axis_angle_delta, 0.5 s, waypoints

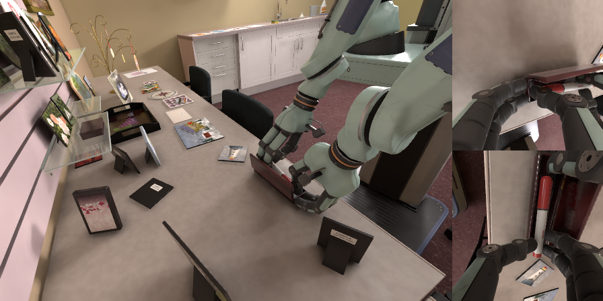R 559 -139 40, 31 -20 -93, 95 -4 32, 9, tips 0 6 168, 15 37 181, -15 37 181. L 603 -3 28, -4 -42 -91, -8 -90 42, 1, tips 0 14 176, 15 -10 178, -15 -9 178. Camera 947 214 434, -43 -71 -56, -81 57 -9

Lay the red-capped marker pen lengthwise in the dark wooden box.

right position: 0.2 0.2 -0.8; rotation: 0.08 1.00 0.02 1.9; gripper: 0.0; thumb: 0.0 0.5 -0.2; index: 0.0 -0.8 -0.1; middle: 0.0 -0.8 -0.1
left position: 0.1 0.0 0.1; rotation: 0.55 -0.11 0.83 0.6; gripper: 0.0; thumb: 0.0 -1.2 -0.5; index: 0.0 0.8 -0.3; middle: 0.0 0.8 -0.3
